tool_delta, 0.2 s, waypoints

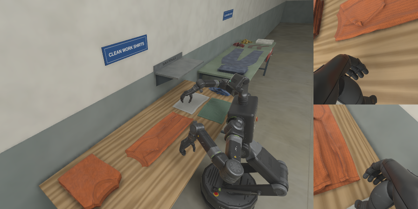R 239 902 1479, -18 98 -1, -98 -18 -8, 51, tips 15 14 125, 21 79 125, 4 80 125, -13 79 122, -27 82 109. L 179 945 882, 30 95 -5, 94 -31 -17, 50, tips 15 -14 124, 21 -80 125, 4 -79 125, -12 -80 122, -27 -82 109. Base. Camera 1045, -3 53 85, 100 5 0

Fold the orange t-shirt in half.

R500499499500500500499t500500500i500501500m500500500r500499501l500500500 L500501500500500500501t500500500m500501500l500500500 B486456570
